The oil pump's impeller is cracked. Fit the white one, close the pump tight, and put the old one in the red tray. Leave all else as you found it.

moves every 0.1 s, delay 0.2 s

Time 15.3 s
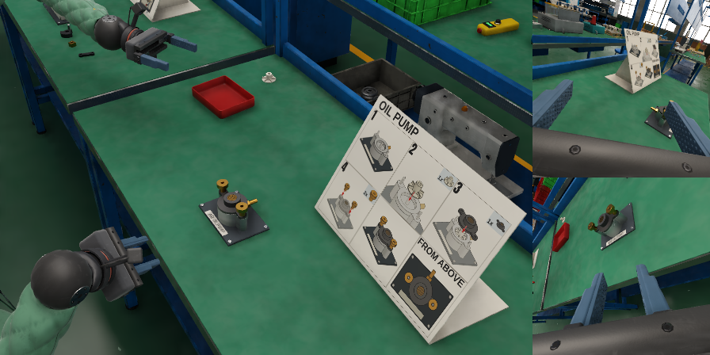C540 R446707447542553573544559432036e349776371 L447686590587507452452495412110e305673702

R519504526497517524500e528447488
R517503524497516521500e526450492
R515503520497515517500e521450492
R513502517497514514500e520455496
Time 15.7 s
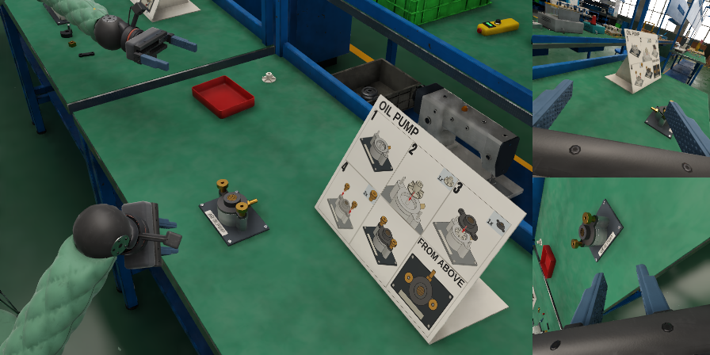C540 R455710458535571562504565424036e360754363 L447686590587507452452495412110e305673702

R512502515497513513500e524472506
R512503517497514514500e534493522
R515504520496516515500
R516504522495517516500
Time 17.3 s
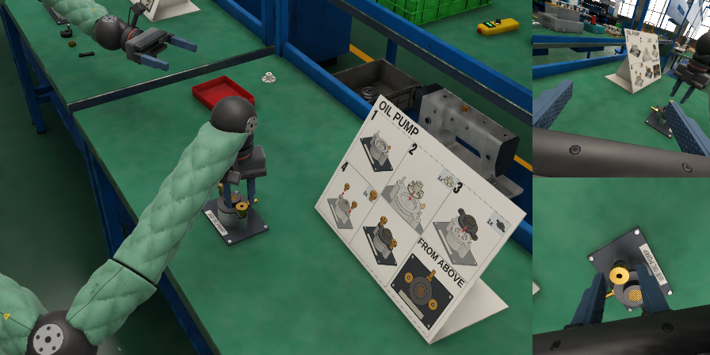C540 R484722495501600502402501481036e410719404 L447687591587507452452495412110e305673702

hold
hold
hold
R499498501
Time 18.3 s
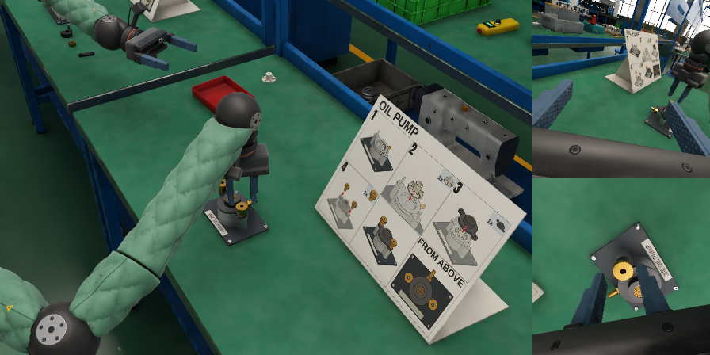C540 R485722496500600500401500486036e411715405 L447686590587507452452495412110e305673702

R497510503e500491498
R497512502e499493497
R498510501e501497501
Re501500502
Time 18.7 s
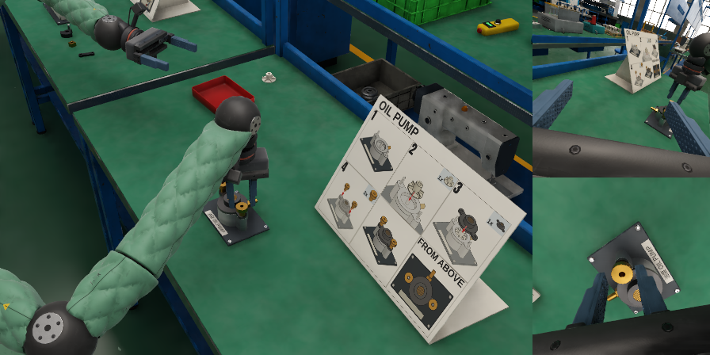C540 R485725497500600500401500486033e411713404 L447686590587507452452495412110e305673702

hold
hold
R498498501500500500467
hold
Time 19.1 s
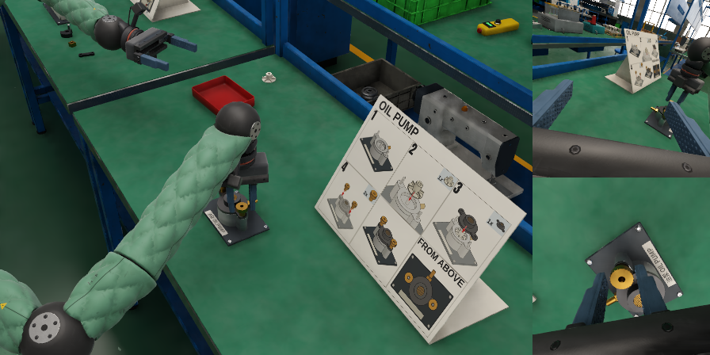C540 R485728497500600500401500486033e410712402 L447686590587507452452495412110e305673702

hold
R499498500
R499498500500496500500e503499505
R499498500500478500500e502489502
R499498500500458500500
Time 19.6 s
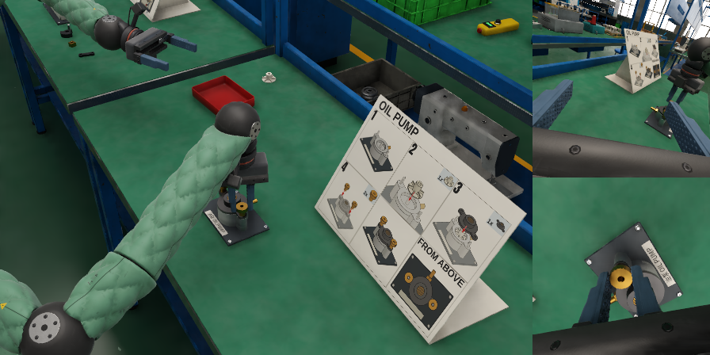C540 R485728497500600500401500486025e410712402 L447686590587507452452495412110e305673702

R499498500500447500500e503492504
R499498500500444500500
R499498500500444500500
R499498500500444500500
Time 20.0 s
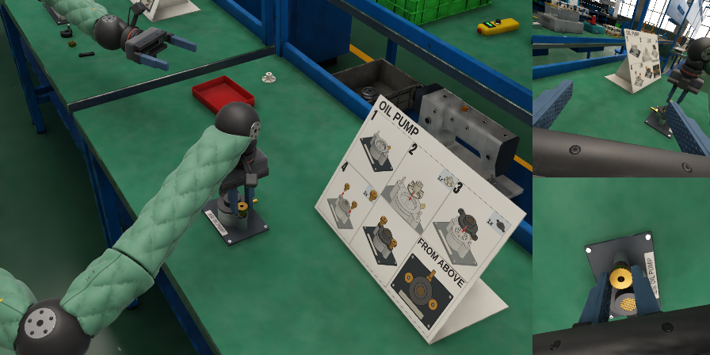C540 R485728497500600500419500441025e410708401 L447686590587507452452495412110e305673702

R499498500500445500500
R499498501500444500500
R499498501500444500500
R499498501500445500500
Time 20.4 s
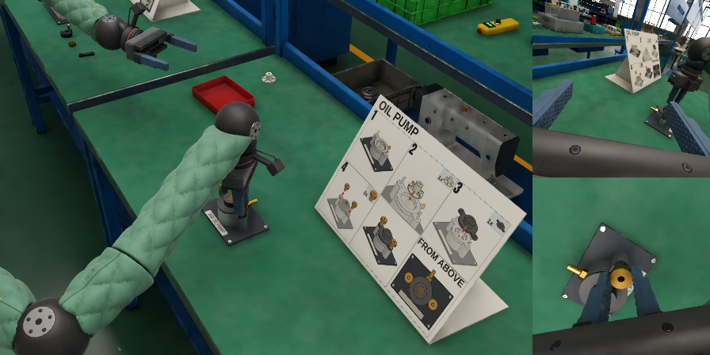C540 R484728497500600500485500401025e410707401 L447686590587507452452495412110e305673702

R499498501500444500500e503498505
R499498501500444500500
R499498501500445500500
R499498501500445500500
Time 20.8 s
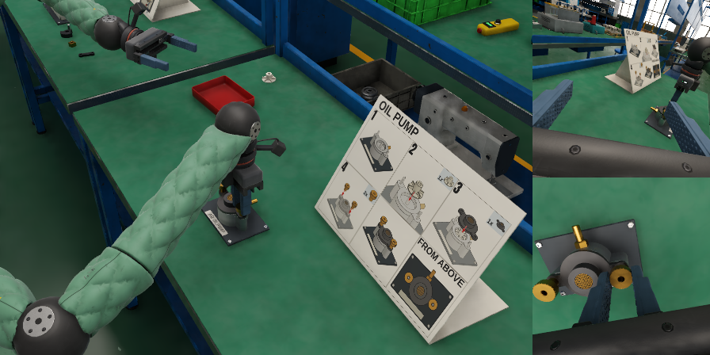C540 R485728496500600500560500420025e409706401 L447686590587507452452495412110e305673702

R499498501500444500500
R499498501500443500500
R499498501500444500500
R499498501500444500500e503498505
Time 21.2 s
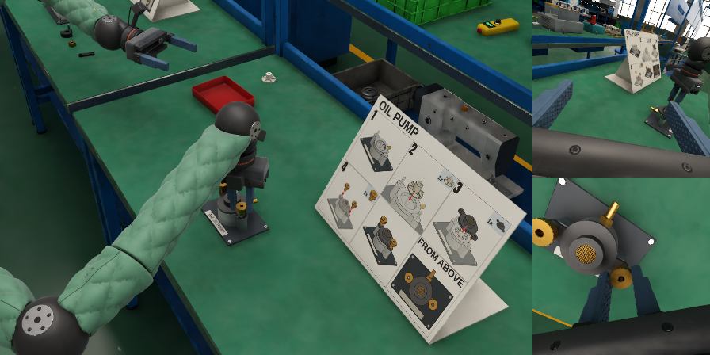C540 R485728496500600500599500486025e409706400 L447686590587507452452495412110e305673702

R499498501500444500500
R499498501500445500500
R498498501500444500500
R498498501500445500500
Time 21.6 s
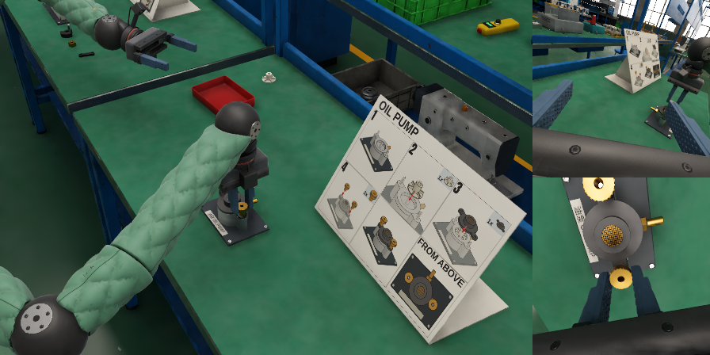C540 R485727496500600500580500560025e409705400 L447686590587507452452495412110e305673702

R498498501500443500500
R498498501500444500500
R498498501500445500500
R498498501500448500500
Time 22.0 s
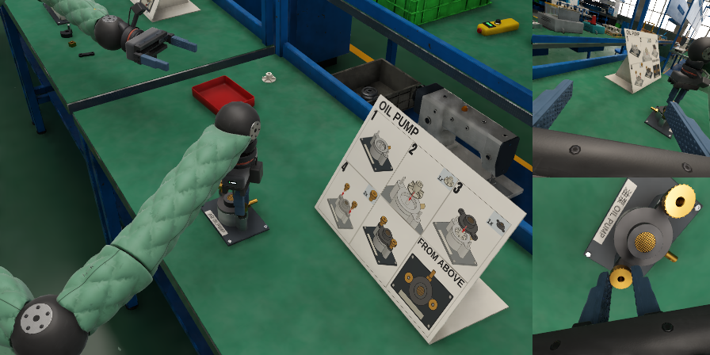C540 R485727497500600500513500599025e409705400 L447687590587507452452495412110e305673702

R498498501500467500500
R498498500500486500500
hold
hold
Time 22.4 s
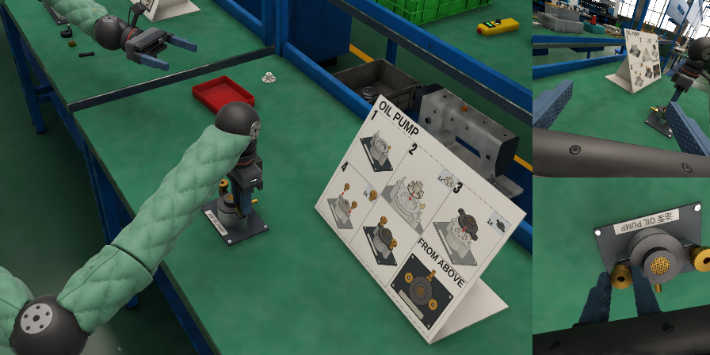C540 R485727497500600500448500586025e409705400 L447686590587507452452495412110e305673702

R498498500500500500510
R498498501500500500509
hold
hold
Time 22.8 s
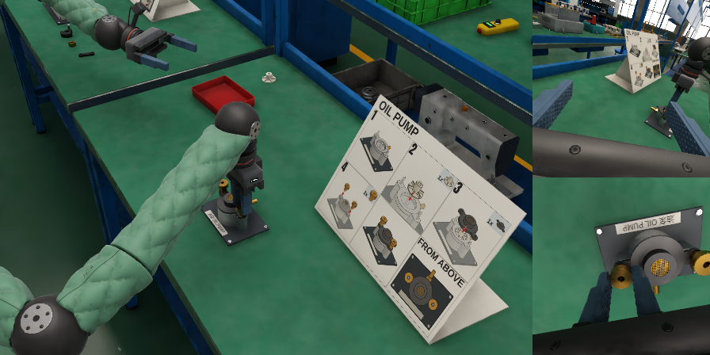C540 R485727497500600500446500584027e409705400 L447686590587507452452495412110e305673702

R499498500500504500500
R499498500500523500500e503500505
R499498500500545500500
R499497500500557500500
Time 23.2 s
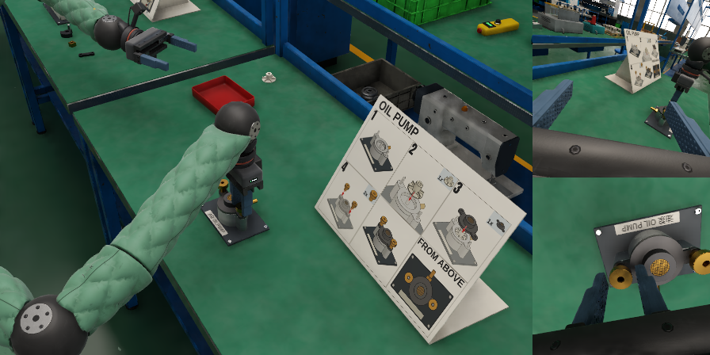C540 R485727497500600500450500587034e409705400 L447686590587507452452495412110e305673702

R499498501500559500500
R499498501500559500500
R499498500500558500500
R498498500500558500500e503500505
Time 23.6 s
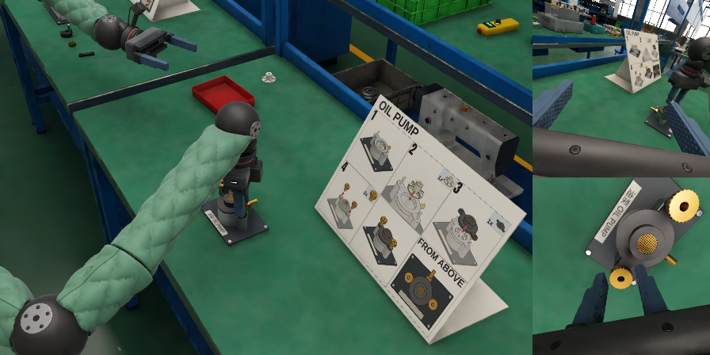C540 R485727497500600500527500596034e409705400 L447686590587507452452495412110e305673702

R498498501500558500500
R499498501500558500500
R499498501500560500500
R499498500500560500500
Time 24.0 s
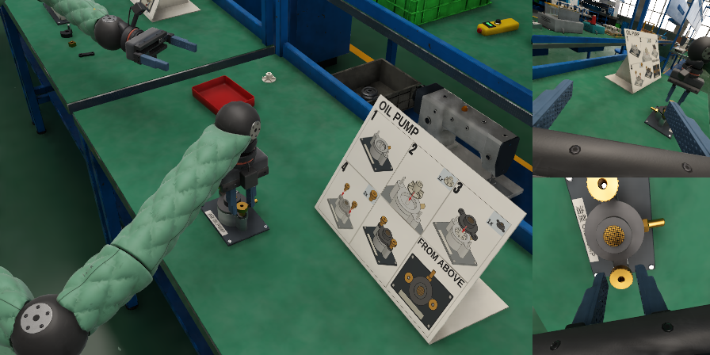C540 R485727497500600500589500546034e409705400 L447686590587507452452495412110e305673702

R498498500500558499500
R498498500500559499500
R499499501500560500500
R499499501500559500500
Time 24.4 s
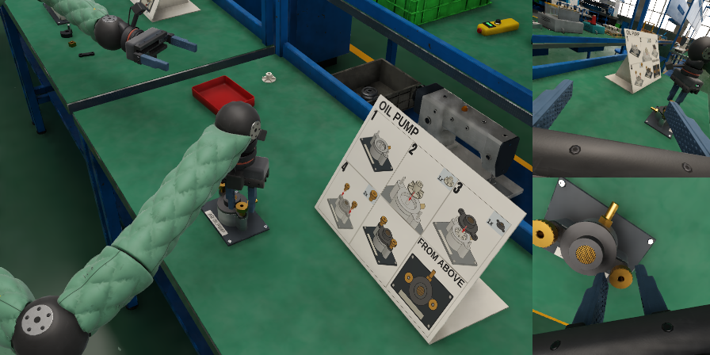C540 R485727496500600500593500464034e409706400 L447686590587507452452495412110e305673702

R499498501500558500500e504502507
R498497501500558500500
R498497501500559500500
R498498501500558500500
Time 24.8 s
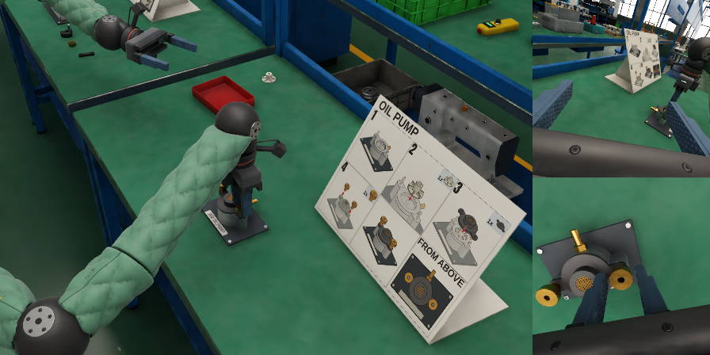C540 R485727497500600500536500407034e409707401 L447686590587507452452495412110e305673702

R499498500500558500500e504502507
R499499500500559500500
R499499500500559500500
R499499501500559500500
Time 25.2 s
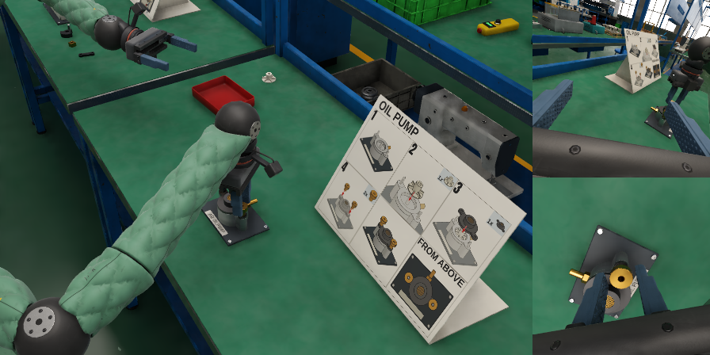C540 R485727497500600500455500411034e410707401 L447686590587507452452495412110e305673702

R499498501499558500500
R498498501499559500500e504502507
R498497500500555500500
R499497500500535500500
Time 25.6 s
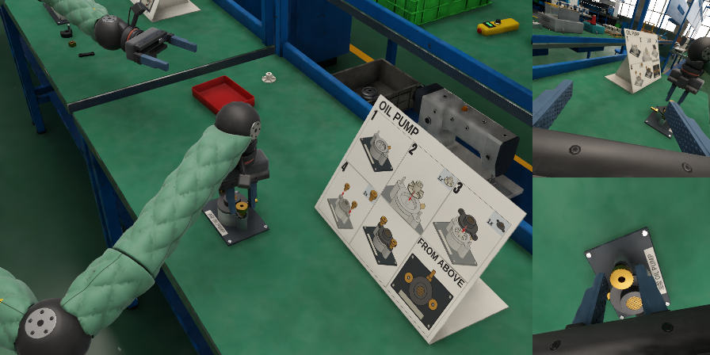C540 R485728497500600500403500474034e410708401 L447686590587507452452495412110e305673702

R499498500500515500500
hold
R499498501500500500466
hold
